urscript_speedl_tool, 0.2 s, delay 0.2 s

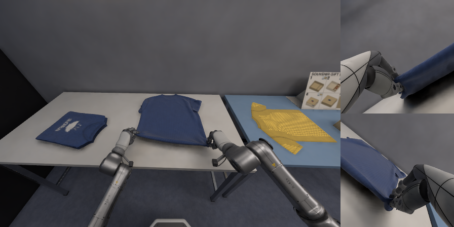R 218 555 376, -6 92 38, -13 -39 91, 0, tips 17 39 135, 26 52 135, 7 56 138, -11 51 131. L -216 591 469, 20 57 79, -14 82 -56, 0, tips 18 -44 134, 26 -55 136, 6 -53 136, -11 -51 131. Base. Head 0 42. Camera 651, 0 67 74, 100 0 0

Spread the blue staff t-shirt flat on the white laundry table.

speedl(in_tool([0.013, -0.090, 0.028, 0.08, 0.02, 0.01]), a=5) # right
rq_move(255) # right
set_thumb([0.000, 0.000, 0.000]) # right
set_index([0.000, 0.000, 0.000]) # right
set_middle([0.000, 0.000, 0.000]) # right
set_ring([0.000, 0.000, 0.000]) # right
speedl(in_tool([0.007, 0.027, -0.032, 0.07, -0.02, 0.02]), a=5) # left
rq_move(255) # left
set_thumb([0.000, 0.000, 0.000]) # left
set_index([0.000, 0.000, 0.000]) # left
set_middle([0.000, 0.000, 0.000]) # left
set_ring([0.000, 0.000, 0.000]) # left
set_base([0.000, 0.000, 0.00])
set_head([0.00, 0.00])
